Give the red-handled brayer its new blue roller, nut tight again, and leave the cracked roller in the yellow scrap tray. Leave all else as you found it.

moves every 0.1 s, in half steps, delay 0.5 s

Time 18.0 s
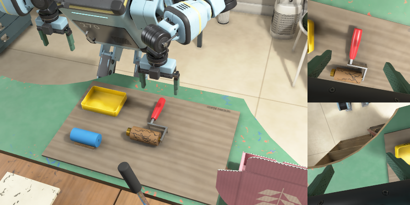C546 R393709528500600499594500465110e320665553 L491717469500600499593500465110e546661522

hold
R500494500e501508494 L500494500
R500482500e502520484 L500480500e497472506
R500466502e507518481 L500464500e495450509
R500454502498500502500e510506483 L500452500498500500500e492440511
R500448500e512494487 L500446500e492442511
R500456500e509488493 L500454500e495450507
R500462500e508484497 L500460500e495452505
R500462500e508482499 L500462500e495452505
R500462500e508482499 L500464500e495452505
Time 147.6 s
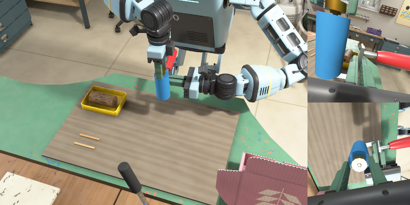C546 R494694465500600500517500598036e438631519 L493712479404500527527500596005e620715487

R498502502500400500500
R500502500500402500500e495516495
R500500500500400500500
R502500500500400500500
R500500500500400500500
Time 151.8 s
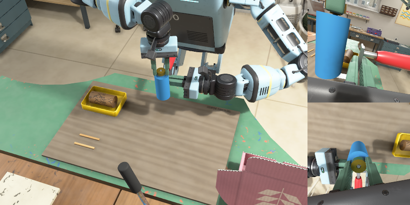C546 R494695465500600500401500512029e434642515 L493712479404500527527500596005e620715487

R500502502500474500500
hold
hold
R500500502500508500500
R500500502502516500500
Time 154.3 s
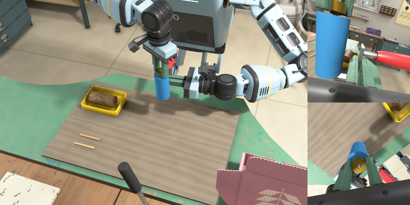C546 R494695466500600500436500577029e435638516 L493712479404500527527500596005e620715487

R500500500500520500500
R500498500498520500500
R500498500498520500500
R500498500500520500500e503490504
R500500500500520500500
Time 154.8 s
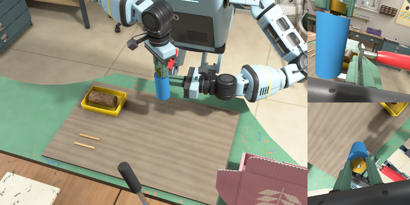C546 R494695465500600500449500586029e436637516 L493712479404500527527500596005e620715488

R502500500500522500500
R502500500500524500500
R500500500500494500500 L500500500500500500500
hold
L500498500500498500500
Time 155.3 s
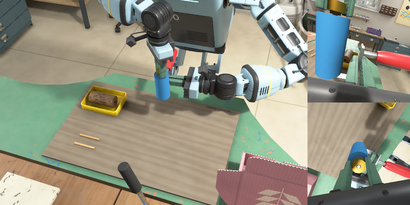C546 R494695466499600500466500594027e436636517 L493712479404500527527500596005e620715487

L500498500
hold
R500500500500500500519
hold
hold
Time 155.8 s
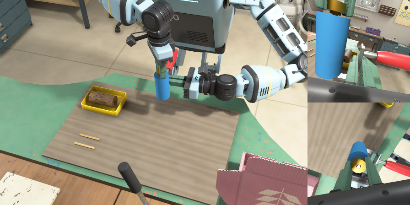C546 R494695466499600500469500595027e436635517 L493712479404500528528500596005e620715487

hold
R500496502
R500488502
R498476502
R496464503 L500500498498500498500
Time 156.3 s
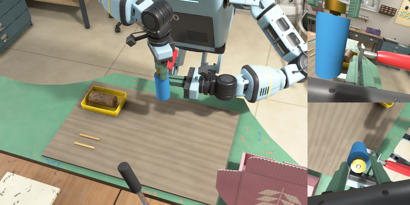C546 R494695465500600500469500595046e436635517 L493712479404500528528499596005e620715487

R487460508 L497504496497500492500
R473466519 L493510491494500485500
R458478527 L492514487491502477500
R445492535 L492518483490502470500
R438498538 L493520479490502468500
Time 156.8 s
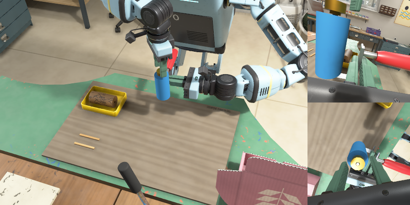C546 R493691466499600500469500595046e436634518 L493713479404501528528499596005e620715487

R436500540 L493522479490502468500
R438500542 L491520479488502468500
R438500542 L493520479488502466500
R438500538 L493518477488500466500
R443500537 L493520477488500468500
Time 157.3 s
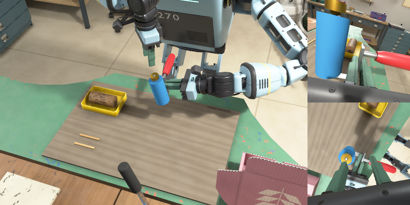C546 R483685472499600500469500595046e427630524 L491717475407523528528500596005e618705480

R454500530e463500537 L495520479488502468500
R469500520e476498527 L495520477490502466500e455458476
R484500512 L495518477490502468500
R493500505 L497518477488502468500
L497518477488502466500
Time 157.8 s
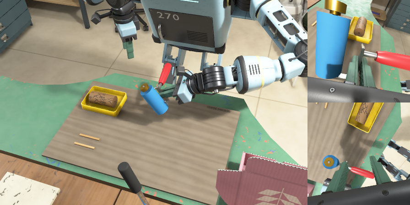C546 R466685483500600500469500595046e410630535 L489723469420554524529501596005e611691470

L495516477488502468500
L495516477488502468500
L497516477488502468500
L497516477490500468500
L497516477490500466500e434472497
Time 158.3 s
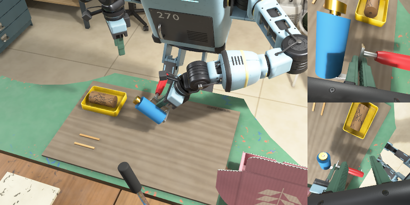C546 R459685487499600500469500595046e404631541 L488729462442580518531501595005e598681464

L497514475488502468500e432472499
L497514475488502468500
L499518480490502472500
L498520484491502479500
L499526490494500485500
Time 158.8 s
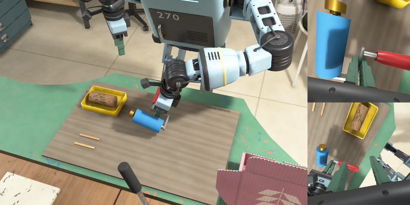C546 R459685487499600500469500595046e404631541 L487735456471595509532500595005e581674461

L499526496
L500522498498500498500
L500514500
L500504502
hold
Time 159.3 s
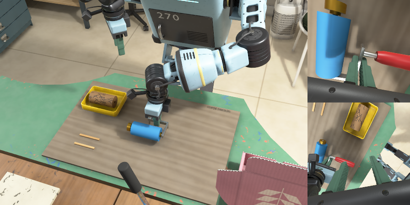C546 R459685487499600500469500595046e404631541 L487741450498600500534500594005e564670462

hold
L498502500502500500515
hold
hold
hold
